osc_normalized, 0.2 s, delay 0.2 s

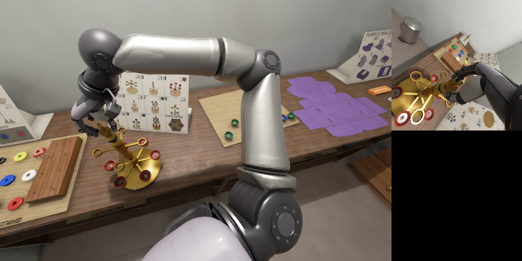R 413 64 278, 0 -1 -100, 33 94 -1, 33, tips 12 17 104, 20 62 105, 6 63 105, -8 34 55. Base. Head -31 54. Camera 114 -39 557, 51 -30 -81, -51 -86 0

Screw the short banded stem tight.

[0.003, 0.004, -0.001, 0.002, -0.004, 0.009, 0.44, -0.004, -0.001, 0.000, 0.000, -0.008, 0.000, -0.003, -0.003, 0.000, 0.000, 0.000, 0.000, 0.000, 0.000, 0.000, 0.000, 0.000]
